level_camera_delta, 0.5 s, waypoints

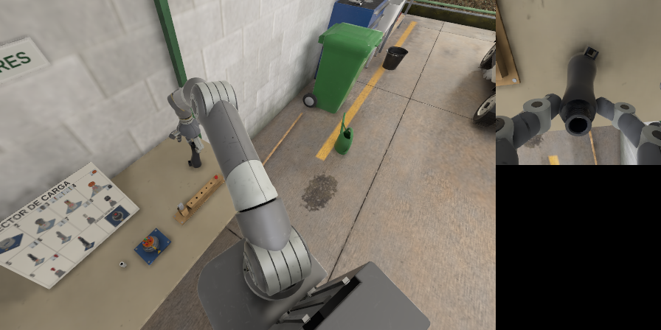R -276 799 725, 0 100 0, -69 0 72, 35, tips 0 -31 175, 30 99 175, 0 28 177, -30 99 175. Base. Camera 942, 0 80 60, 100 0 0

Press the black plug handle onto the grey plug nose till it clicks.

R498484498501500500484t500516495i500495502m500475492r500496501 B500500500
